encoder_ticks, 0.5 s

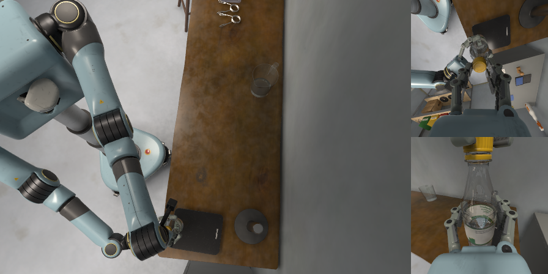R joints 42 -11 35 90 -58 75, 657 89 256, 40 92 0, 92 -40 0, 56. L joints 76 -17 29 -5 -105 -51, 650 61 357, 0 2 -100, 91 41 1, 31. Torso joints 703. Camera 687 206 1233, -22 16 -96, 64 77 -1
2522,1921,2446,3071,1389,2901,56,2910,1856,2374,1987,855,1473,31,703

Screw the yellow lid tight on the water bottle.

2520,1920,2449,3069,1389,2902,50,2910,1856,2374,1987,854,1473,21,703
